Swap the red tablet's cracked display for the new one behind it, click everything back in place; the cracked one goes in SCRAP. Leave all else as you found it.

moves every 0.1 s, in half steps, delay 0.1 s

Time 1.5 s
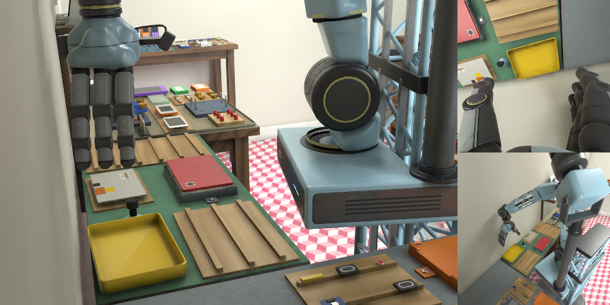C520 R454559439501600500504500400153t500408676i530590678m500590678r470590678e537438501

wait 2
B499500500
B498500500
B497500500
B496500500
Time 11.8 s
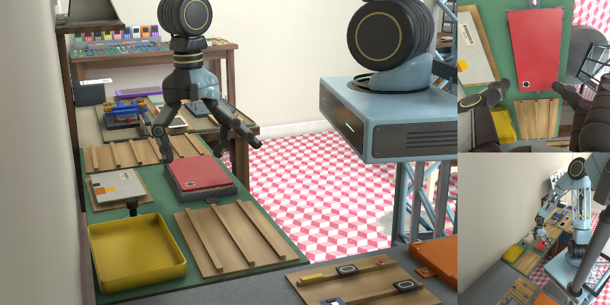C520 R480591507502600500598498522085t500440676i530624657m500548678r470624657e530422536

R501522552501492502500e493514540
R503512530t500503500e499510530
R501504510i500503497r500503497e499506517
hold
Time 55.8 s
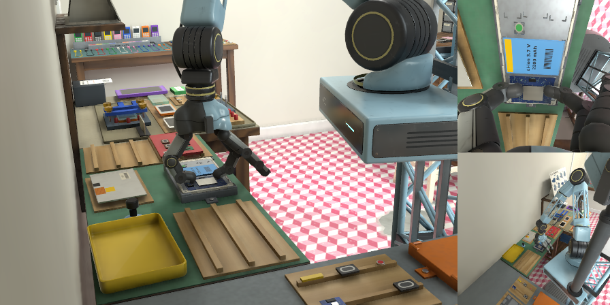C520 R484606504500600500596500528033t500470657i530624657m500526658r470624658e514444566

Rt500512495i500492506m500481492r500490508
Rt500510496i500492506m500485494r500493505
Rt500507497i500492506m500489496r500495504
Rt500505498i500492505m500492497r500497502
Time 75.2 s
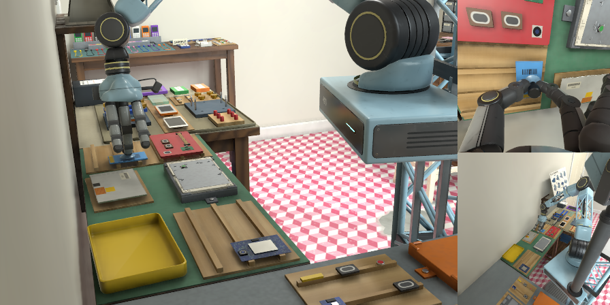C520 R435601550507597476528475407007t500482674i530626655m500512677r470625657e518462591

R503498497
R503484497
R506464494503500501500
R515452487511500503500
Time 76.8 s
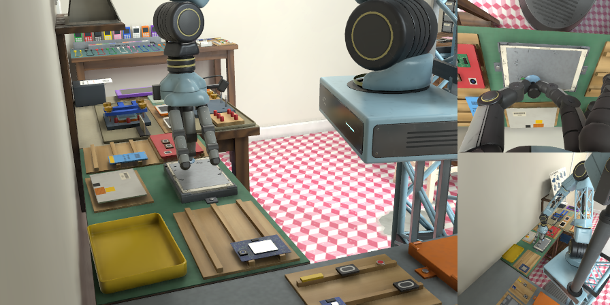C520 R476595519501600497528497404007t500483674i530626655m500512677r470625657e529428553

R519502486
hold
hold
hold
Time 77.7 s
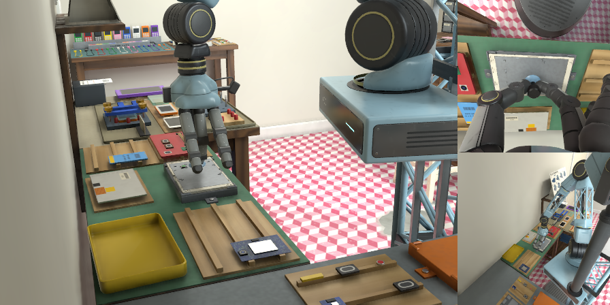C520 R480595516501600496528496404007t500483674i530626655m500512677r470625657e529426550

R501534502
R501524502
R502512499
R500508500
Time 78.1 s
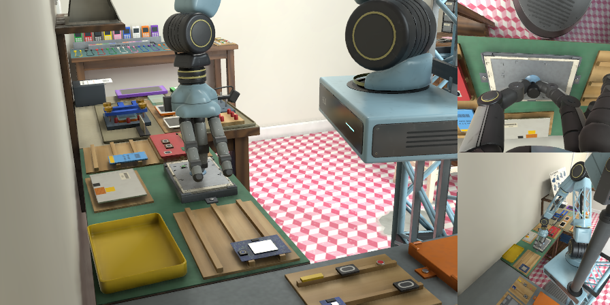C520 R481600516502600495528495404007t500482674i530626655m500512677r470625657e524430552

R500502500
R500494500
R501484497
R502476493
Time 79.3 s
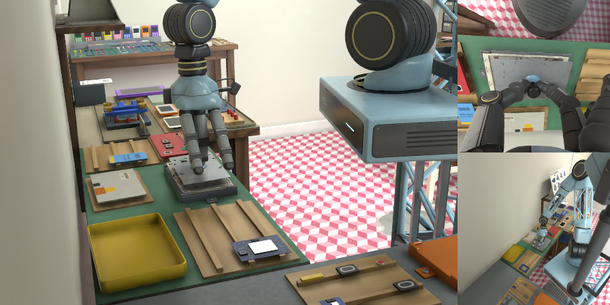C520 R481595513502600495528495404007t500482674i530626655m500512677r470625657e528427550

R508496437
R512494410
R514494404
R515494399
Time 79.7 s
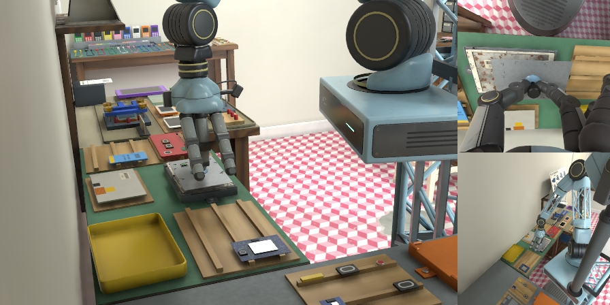C520 R482595502502600496528495404007t500482674i530626655m500512677r470625657e526425543

R514496397e475500445
R514496397e475502447
R513496402e475504447
R514500404e472506444
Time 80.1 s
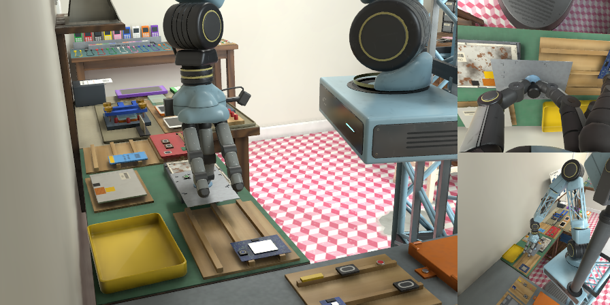C520 R485594481502600496528496404007t500482674i530626655m500512677r470625657e521425530

R513510412e466512446
R508530439
R503544470
R501542491
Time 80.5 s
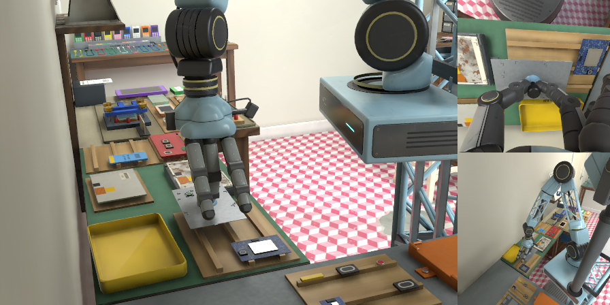C520 R488596463502600496528496404007t500482674i530626655m500512677r470625657e514427518

R499530498
R501516502
hold
hold
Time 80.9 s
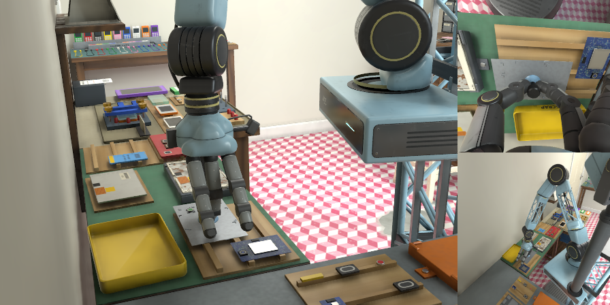C520 R488602462502600495528495404007t500482674i530626655m500512677r470625657e508430514

R499506504491500497500
R500506506481500493500e484518564
R499506509476500491500e480524584
R499506509474500491500e478532597
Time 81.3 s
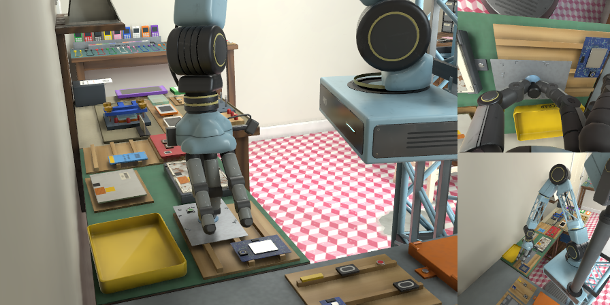C520 R488602462503599489528488405007t500483674i530626655m500513677r470625657e508431520

R499508509472500492500e476542610
R499508509474500491500e477548610
R499506504481500493500e486536578
R500504500
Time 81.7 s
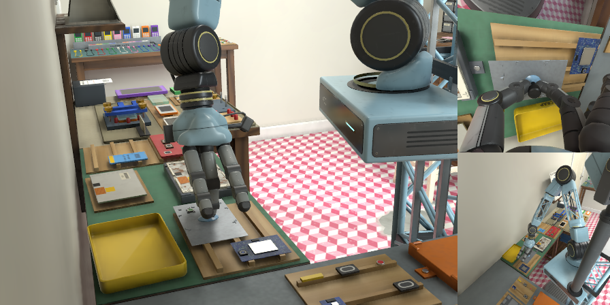C520 R487602464508596473527472408007t500483674i530626655m500513677r470625657e505437538

R499492498
R501478502500500500500
R500460513507500502500
R498454528516500504500
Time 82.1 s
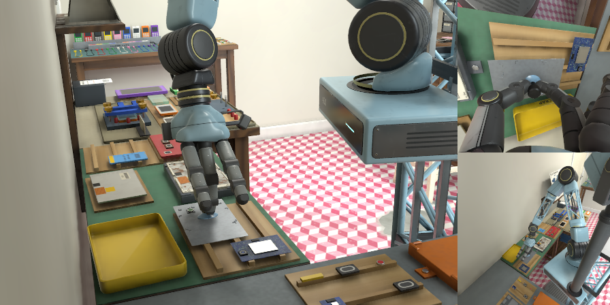C520 R487600464509595469526468409007t500483674i530626655m500513677r470625657e507437543

R491468559523500507500e559450469
R487490592528500508500e554456464
R486502611528500508500e546464465
R485504614525500507500e537474476
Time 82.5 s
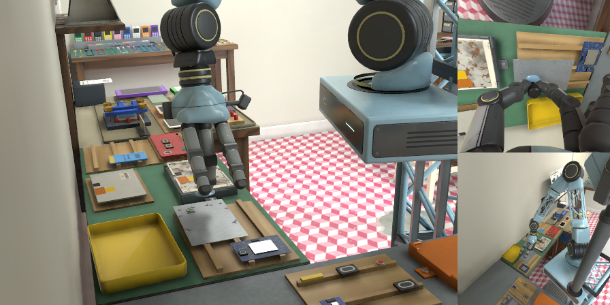C520 R486593476505599483528483405007t500483674i530626655m500513677r470625657e519428538

R484506616516500505500
R484506616
R485506607
R489504591502500499500
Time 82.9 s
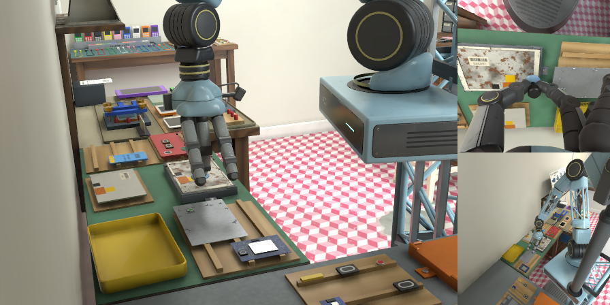C520 R482595499501600494528494404007t500483674i530626655m500513677r470625657e525425541

R490504570
R493502550
R496502526
hold
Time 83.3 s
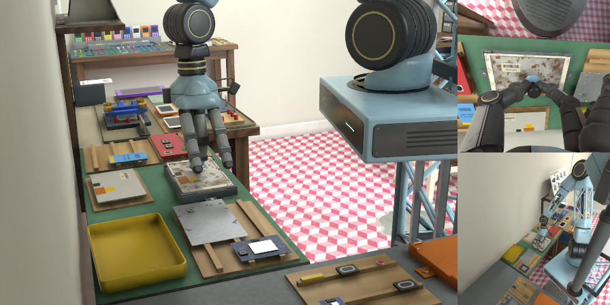C520 R481595515502600494528494404007t500483674i530626655m500513677r470625657e529426550

hold
hold
hold
hold
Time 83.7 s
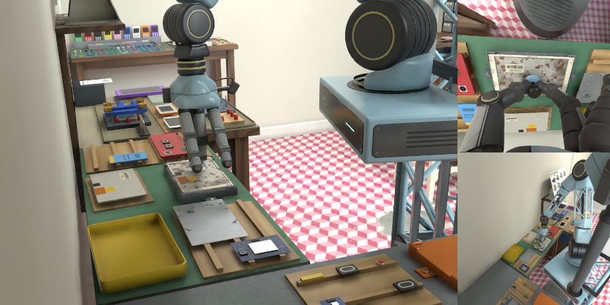C520 R480596516502600495528495404007t500483674i530626655m500513677r470625657e529426550

hold
R501516502
R501530502
R501534502497500499500
R500524500
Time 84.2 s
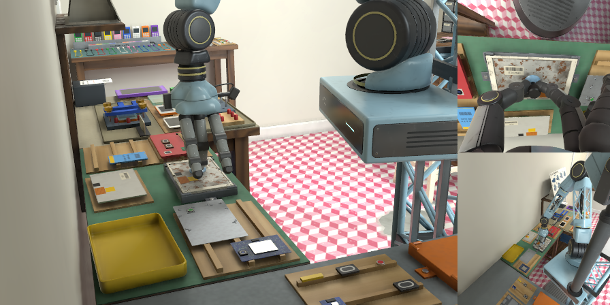C520 R480600516502600495528495404007t500483674i530626655m500513677r470625657e526428550

R503512501
hold
R503502501502500499500
R502494499
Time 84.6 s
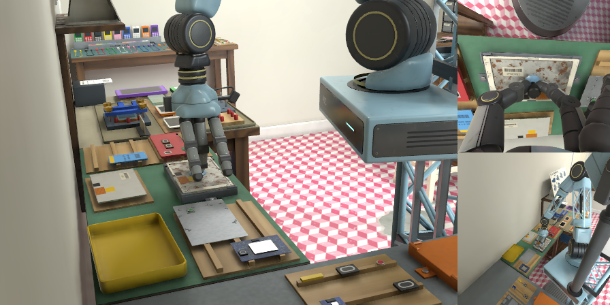C520 R480601516501600494528493404007t500483674i530626655m500512677r470625657e524429551

R501484497
R498476494
R495476485
R492482480
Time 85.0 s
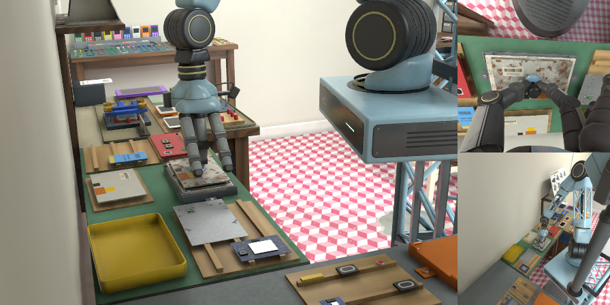C520 R480597515502600494528494404007t500483674i530626655m500512677r470625657e527428550

R495490485
hold
R500498500
R500498500
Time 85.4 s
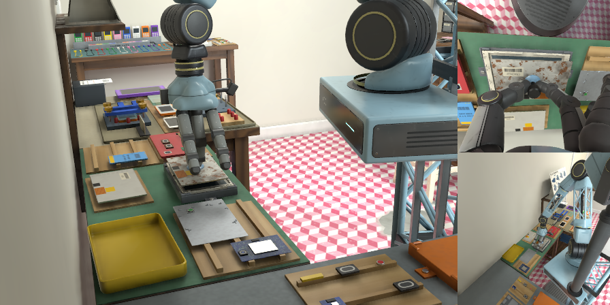C520 R480596513502600494528494404007t500483674i530626655m500512677r470625657e527427549

R498498494
R491498465
R479498433
R471496406
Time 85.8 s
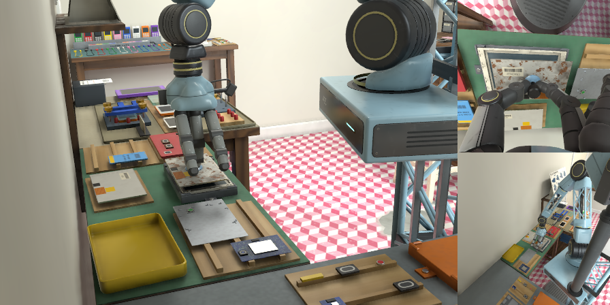C520 R478595508502600494528494404007t500483674i530626655m500512677r470625657e526427548

R467494395500498500500e453512456
R468494389
R468494389498496501500
R468494389
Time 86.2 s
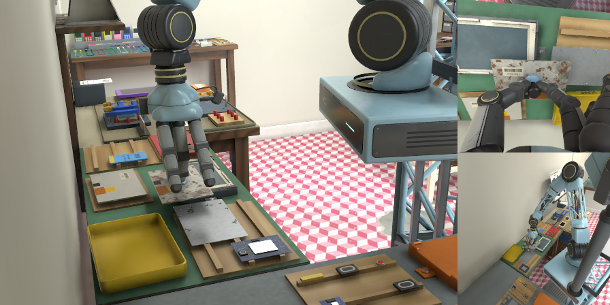C520 R472594487502600495529494404007t500483674i530626655m500512677r470625657e517429538

R468494389
R466494389500498500500
R468496389500496500500
R468494391
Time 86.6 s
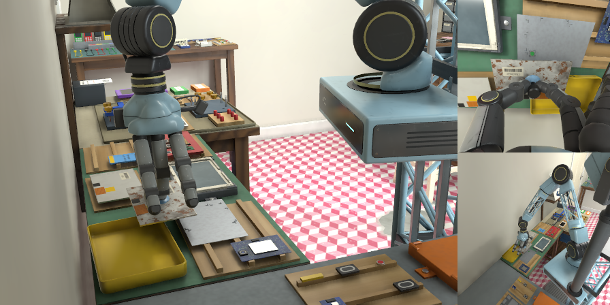C520 R464593464502600495531495405007t500483674i530626655m500512677r470625657e507433526

R469496392498498501500
R470498403e461530454
R475506418498498501500e462530459
R483518447e469526468
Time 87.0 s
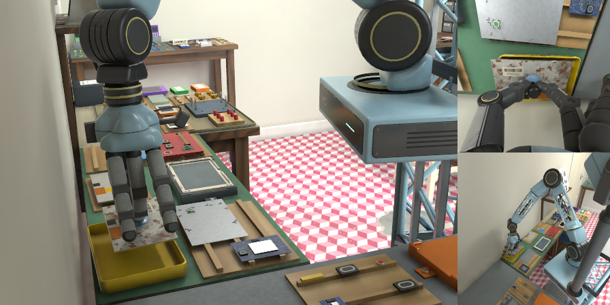C520 R458593442503600495532494405007t500483674i530626655m500512677r470625657e498438515

R492528473e476520478
R498522494e486512490
Re497502499
hold
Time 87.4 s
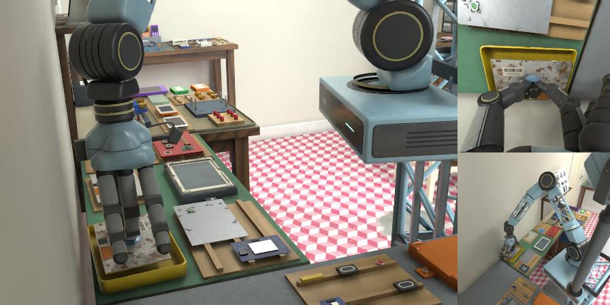C520 R456597437503600495533494406007t500483674i530626655m500512677r470625657e492443509

R500500500
hold
hold
hold
R504516505
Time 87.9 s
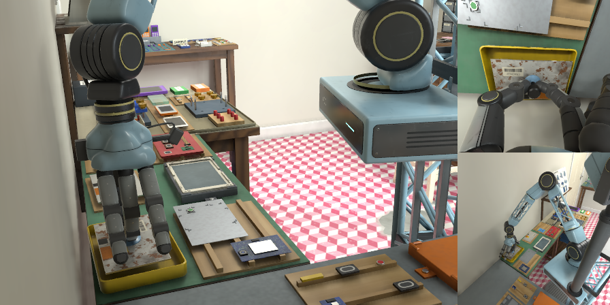C520 R456597437502600494533494406007t500483674i530626655m500512677r470625657e492443509

R505534509
R505538509500498500500
R503528503
R503514501
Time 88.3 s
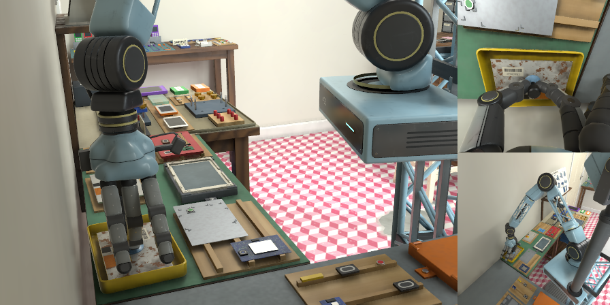C520 R457603438503600494533494406007t500483674i530626655m500512677r470625657e490445508

hold
hold
R499506504487500493500e490512536
R499506509472500490500e483524579
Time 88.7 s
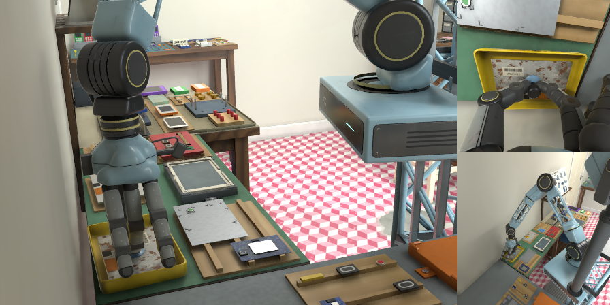C520 R457604438502600494533493406007t500483674i530626655m500512677r470625657e490446508

R496506514464500486500e475538608
R495506512464500486500e473548615
R496506508474500489500e480540584
R499502503
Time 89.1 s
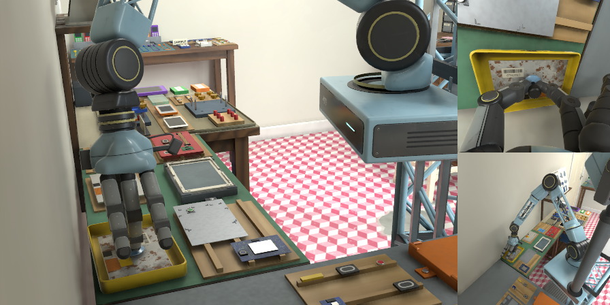C520 R457604439509596474532473409007t500483673i530626655m500513677r470625657e487450525

R501494497
R501478497500500500500
R499456504504500501500
R496444514509500503500
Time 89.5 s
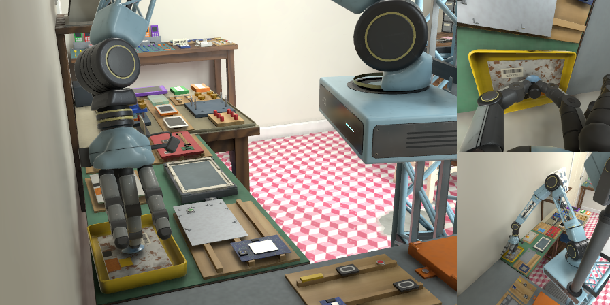C520 R457602440511594469532467411007t500483673i530626655m500513677r470625657e487451530

R485454546516500505500
R475470581519500507500e543460503
R469486602521502508500e536468510
R467496609521502508500e531474505
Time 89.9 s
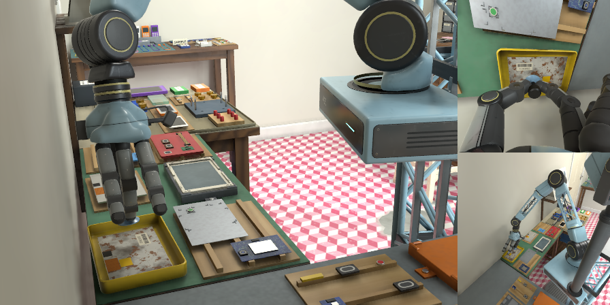C520 R454593449507597478533477408007t500483673i530626655m500513677r470625657e496442529

R467500609521500506500
R467500611518500505500
R466500613514500504500
R467500611
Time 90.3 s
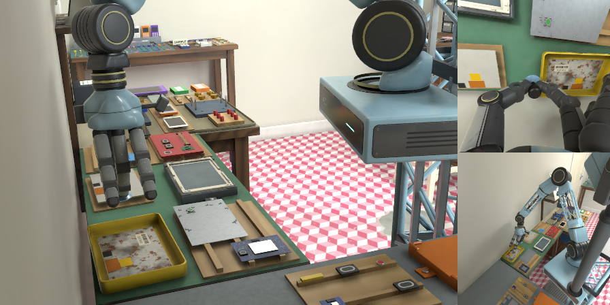C520 R447592472503600491533491406007t500483673i530626655m500513677r470625657e502438532

R465500611
R465500611
R470504599
R476508585
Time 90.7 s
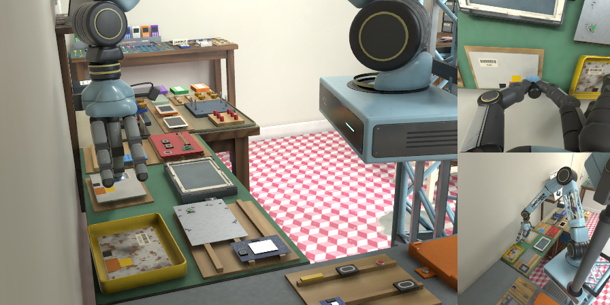C520 R440592495502600494533494406007t500483673i530626655m500513677r470625657e505439543

R482518556
R490526530
R497520509
R499508503
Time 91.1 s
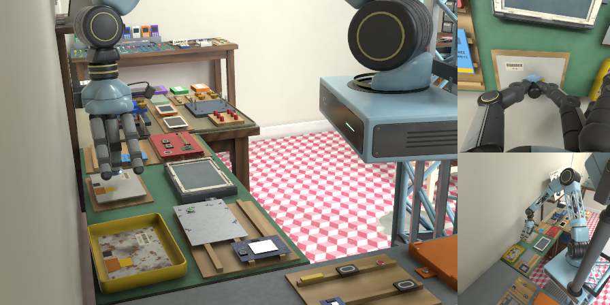C520 R436596508502600494533494406007t500483673i530626655m500513677r470625657e504442550

hold
hold
hold
hold
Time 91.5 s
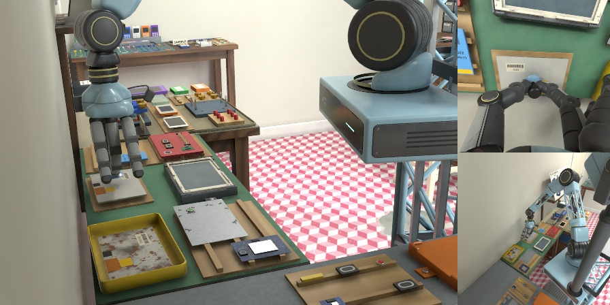C520 R436597508502600495533494406007t500483673i530626655m500513677r470625657e504442550

hold
R502516499
R504530501497500499500
R504534501
R503524501
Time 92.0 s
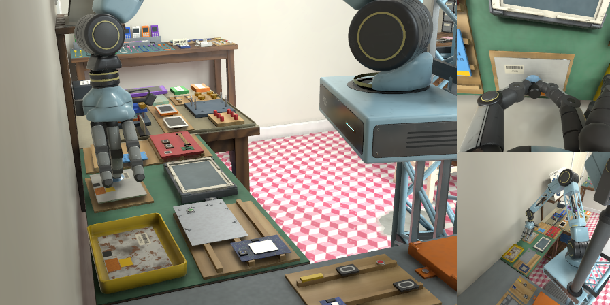C520 R437600508502600494533494406007t500483673i530626655m500513677r470625657e502444550

R502512499
hold
R500502500
R502492499
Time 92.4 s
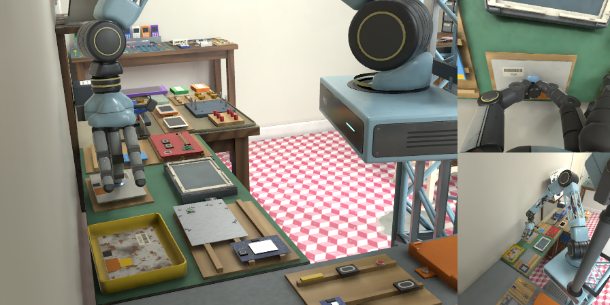C520 R437602508502600493533492406007t500483673i530626655m500513677r470625657e501445551

R504482501
R509476501
R516478503
R520482502
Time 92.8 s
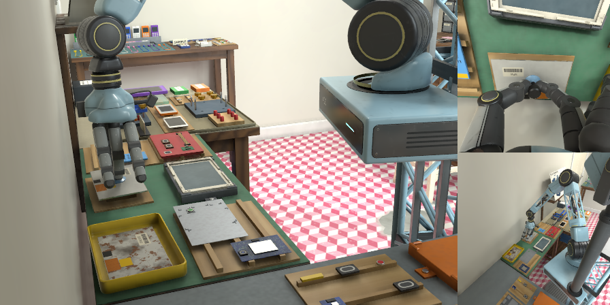C520 R438599508502600493533493406007t500483673i530626655m500513677r470625657e503443551

R513488502
hold
R501500502
hold
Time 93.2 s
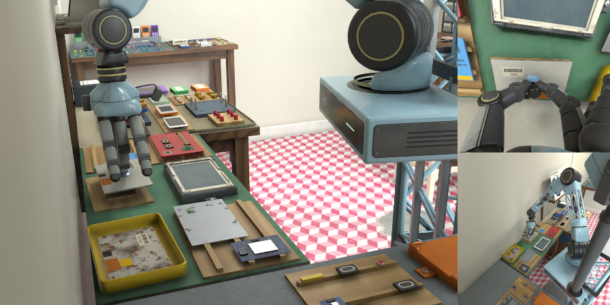C520 R440596509502600494533493406007t500483673i530626655m500513677r470625657e506441550

hold
hold
R526488504e523486506
R557476509500502500500e548468506
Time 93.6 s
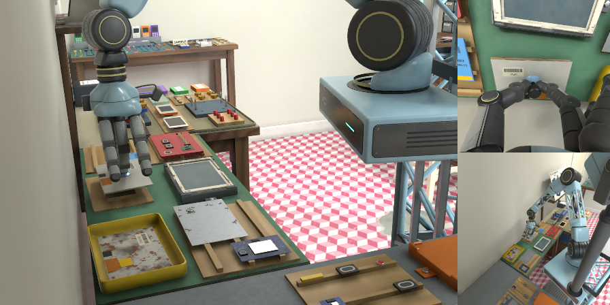C520 R440597509502600493533493406007t500483673i530626655m500513677r470625657e506441551

R589478516500504500500
R602490519500504500500
R609500521500504500500
R611500520499506498500
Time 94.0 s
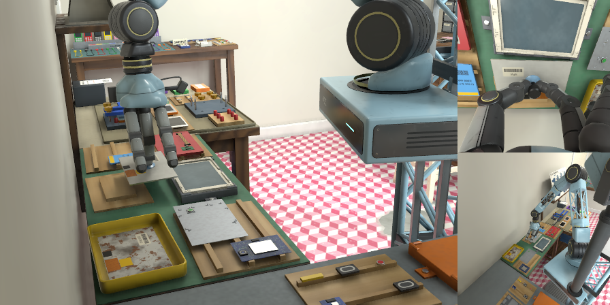C520 R456593511502600494531493405007t500483673i530626655m500513677r470625657e517433550

R600506519
R583512516499504498500
R552524511
R525530505
